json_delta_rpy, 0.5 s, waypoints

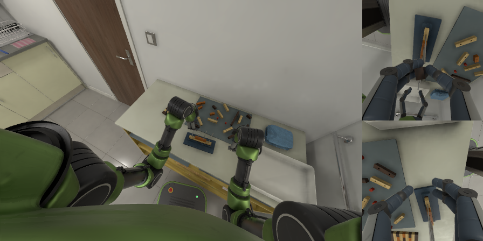R 418 -219 155, 0 0 -100, -97 26 0, 34, tips 0 -26 146, 12 25 147, -12 25 147. L 457 10 208, -6 -31 -95, 100 -9 -3, 7, tips 0 14 145, 12 -7 145, -12 -13 147. Base. Camera 101 14 801, 53 11 -84, 21 -98 0

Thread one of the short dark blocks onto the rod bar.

{"right": {"position": {"x": 0.7, "y": 0.0, "z": -0.3}, "thumb": {"thumb_x": 0.0, "thumb_y": -0.1, "thumb_z": 0.0}, "index": {"index_x": 0.0, "index_y": 0.4, "index_z": -0.1}, "middle": {"middle_x": 0.0, "middle_y": -0.2, "middle_z": -0.1}}, "left": {"position": {"x": 1.0, "y": -1.9, "z": -2.9}, "rotation": {"roll": -26.1, "pitch": -0.9, "yaw": 3.6}, "grip": 0.00, "thumb": {"thumb_x": 0.0, "thumb_y": -1.9, "thumb_z": -1.2}, "index": {"index_x": 0.0, "index_y": 0.3, "index_z": -0.2}, "middle": {"middle_x": 0.0, "middle_y": 5.0, "middle_z": -2.0}}, "base": {"forward": -0.1, "left": 0.0, "turn_left": 0.0}}
